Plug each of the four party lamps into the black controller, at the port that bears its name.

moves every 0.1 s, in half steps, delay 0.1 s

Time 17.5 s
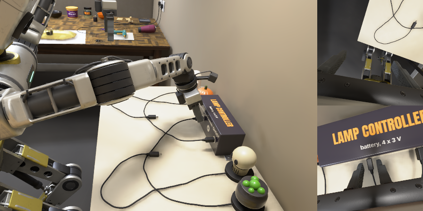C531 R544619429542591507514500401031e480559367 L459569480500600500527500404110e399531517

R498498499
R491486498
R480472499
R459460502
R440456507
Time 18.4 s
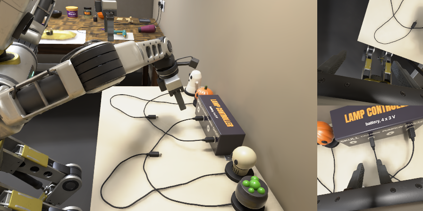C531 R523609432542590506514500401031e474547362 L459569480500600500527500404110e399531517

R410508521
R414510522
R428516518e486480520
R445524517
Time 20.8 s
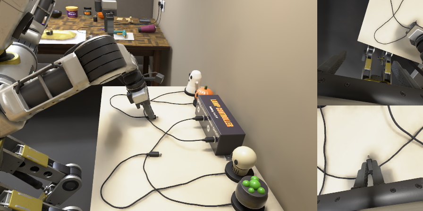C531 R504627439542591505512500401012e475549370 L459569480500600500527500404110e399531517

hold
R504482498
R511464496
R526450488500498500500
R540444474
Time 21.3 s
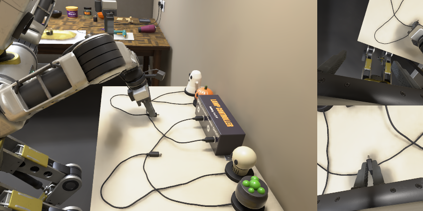C531 R506622438542591505512500401012e474547367 L459569480500600500527500404110e399531517

R553456455
R560476440500498500500e499502448
R565490434e501508446
R565496434e502514450
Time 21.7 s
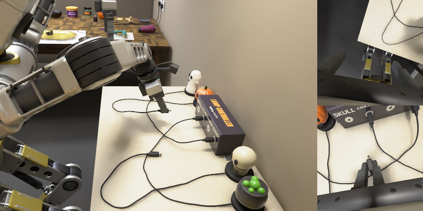C531 R520614426542591506514500401012e474547356 L459569480500600500527500404110e399531517

R570506438e506520461
R572512448500498500500
R567516467
R558518483
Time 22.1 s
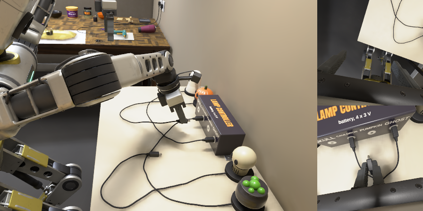C531 R533616415541591506515500401012e476553350 L459569480500600500527500404110e399531517

R544516495
R527512499
R512506502
R504502501
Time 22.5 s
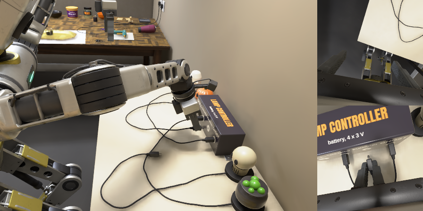C531 R541619414542591506515500401012e478556352 L459569480500600500527500404110e399531517

hold
hold
R507500501
R516500503
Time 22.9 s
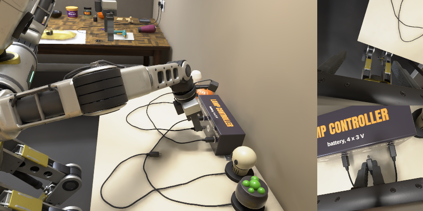C531 R543619414542591506515500401012e478556352 L459569480500600500527500404110e399531517

R519500505
R517500504
R520498504
R524500502500500497500
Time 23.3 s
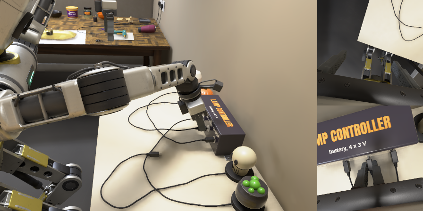C531 R546619415541591506515500401012e479558355 L459569480500600500527500404110e399531517

R526500503
R524500502501500493500
hold
hold
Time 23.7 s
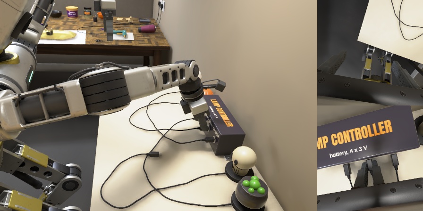C531 R547619415541591505515499401012e480559357 L459568480501600500527500404110e399531517

R510500500501500496500
R498498499503500497500
R496498499
hold
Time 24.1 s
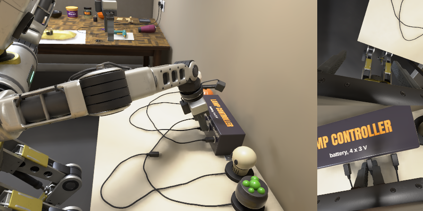C531 R547619415542590506515500401012e480558355 L459569480500600500527500404110e399531517

hold
R500500500
hold
hold
hold
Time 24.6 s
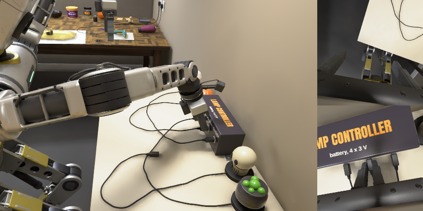C531 R547619415542590506515500401012e479558355 L459569480500600500527500404110e399531517

R498500499500500500519
hold
hold
hold
R500498500
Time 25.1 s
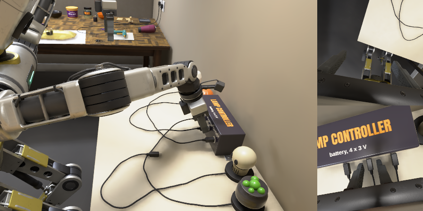C531 R547619415542590507515500401031e479558355 L459569480500600500527500404110e399531517

R491486498
R478470495499500502500
R457458485
R438454475500502500500
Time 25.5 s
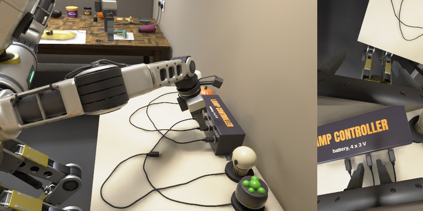C531 R542613413542591506515500401031e477555351 L459569480500600500527500404110e399531517

R425464461
R418484455500504500500
R413498451e462480432
R413504448499504502500e460486433
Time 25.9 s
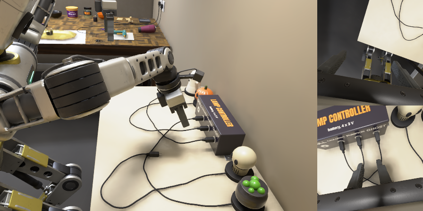C531 R524609404543590505512500401031e469549336 L459569480500600500527500404110e399531517

R413508448e461496434
R416510448e460504436
R425514453499502502500
R439524460500504503500
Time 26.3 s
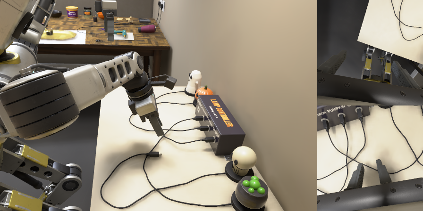C531 R504611392542590504510500401031e461549322 L459569480500600500527500404110e399531517

R465528473e494534466
R487528487e507532482
R498520496
hold
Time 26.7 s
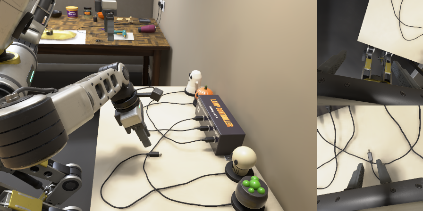C531 R501616389542591504509500400031e460555317 L459569480500600500527500404110e399531517

hold
R501500498
hold
R503504500
R507518501
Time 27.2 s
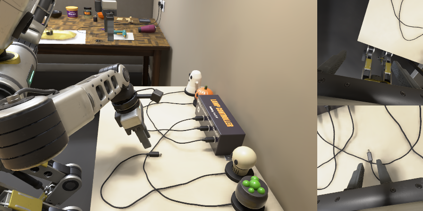C531 R501616389542591504509500400031e461555317 L459569480500600500527500404110e399531517

R514532502498502499500
R519542503498504499500
R520542501e518522507
R517534501e516528503
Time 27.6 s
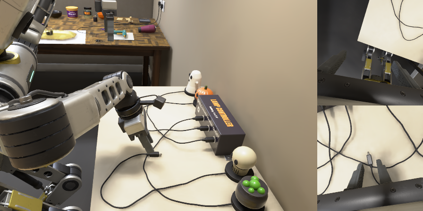C531 R505625389542591502508499400031e464558320 L459569480500600500527500404110e399531517

R512520502e510520500
R504508501
hold
hold
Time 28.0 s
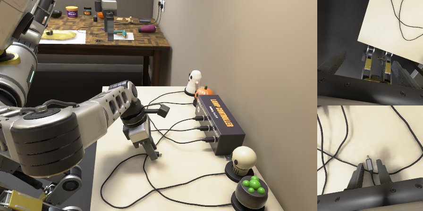C531 R507627389542591503508499400031e466561320 L459569480500600500527500404110e399531517

R498500499500500500469
hold
R500500500
hold
